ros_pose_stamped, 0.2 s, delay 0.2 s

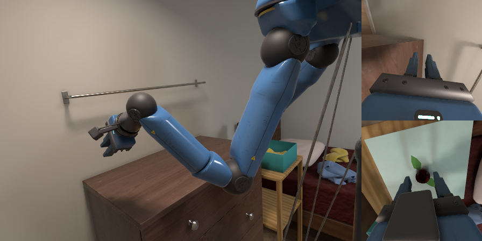R 611 -535 69, 20 1 -98, 0 -100 -1, 59. L 493 542 381, 81 12 -58, 59 -15 79, 22. Base. Camera -112 800 558, 70 -69 -18, -71 -70 -10
right_pose: {position: {x: 0.6107, y: -0.5348, z: 0.0693}, orientation: {x: -0.995, y: 0.001, z: -0.102, w: 0.003}}
right_gripper: {position: 0.0594}
left_pose: {position: {x: 0.4934, y: 0.5420, z: 0.3814}, orientation: {x: 0.657, y: 0.598, z: 0.380, w: 0.258}}
left_gripper: {position: 0.0220}
base: {forward: 0.0000, left: 0.0000, turn_left: 0.000}

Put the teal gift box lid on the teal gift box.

right_pose: {position: {x: 0.6120, y: -0.5350, z: 0.0475}, orientation: {x: -0.995, y: 0.002, z: -0.102, w: 0.002}}
left_pose: {position: {x: 0.4935, y: 0.5421, z: 0.3814}, orientation: {x: 0.657, y: 0.598, z: 0.380, w: 0.258}}
